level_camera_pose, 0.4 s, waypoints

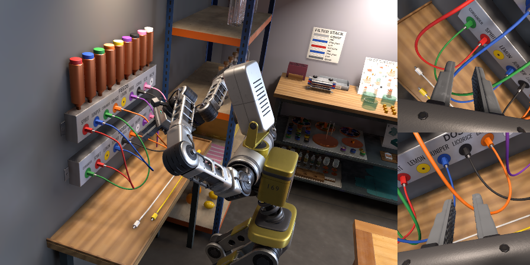R -54 719 1372, -71 62 34, 47 6 88, 24. L -131 657 1214, -66 75 -1, -26 -21 94, 24. Base. Camera 1038, 4 46 89, 100 -10 0
R486680593429562534547506588024 L467664554434575499474479594024 B500500500

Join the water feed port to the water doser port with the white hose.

R508696603444560557577513562024 L488683548445577467437489577024
